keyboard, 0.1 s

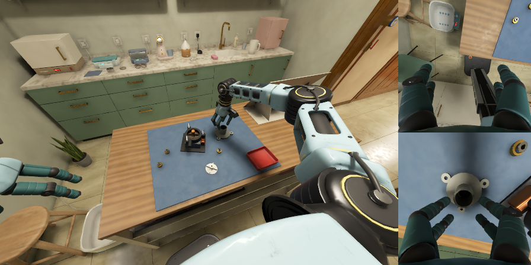R 126 510 550, 0 100 0, -80 0 -59, 49, tips 19 -32 131, 19 33 131, -19 29 131, -19 -29 131. L -329 289 82, 0 100 0, 88 0 47, 112, tips 19 66 131, 19 -66 131, -19 -66 131, -19 66 131. Base. Head -28 47. Camera 585, 0 73 69, 100 0 0

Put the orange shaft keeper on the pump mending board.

R> a11 r17 s5 q3 x1
